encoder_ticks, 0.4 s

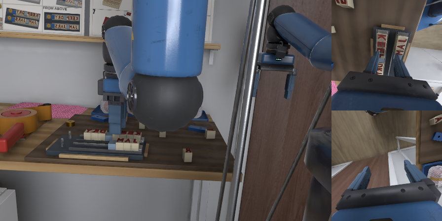R joints -14 27 85 0 -113 14, 570 -93 137, 0 0 -100, 0 100 0, 94. L joints 24 -8 119 0 -110 66, 349 336 69, 1 0 -100, -100 1 -1, 41. Torso joints 773. Base. Camera -300 190 288, 97 4 -25, 6 -100 6
1888,2358,3020,2048,766,2208,94,2322,1953,3406,2048,791,2794,41,773,0,0,2048

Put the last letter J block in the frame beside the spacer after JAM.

1888,2357,3022,2048,765,2208,94,2203,2124,3225,2051,799,2835,41,773,0,0,2048
